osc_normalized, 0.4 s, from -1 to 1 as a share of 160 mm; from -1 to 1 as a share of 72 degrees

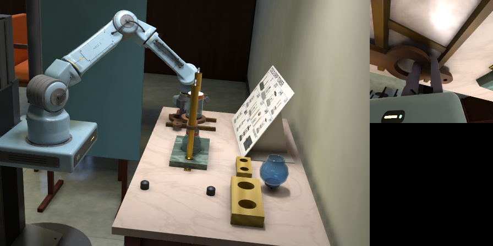R 532 314 29, 0 0 -100, 65 -76 0, 22. Camera 671 -1547 702, -7 94 -35, 99 10 7

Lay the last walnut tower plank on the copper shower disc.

[0.000, 0.001, -0.002, 0.000, 0.000, 0.000, 0.79]
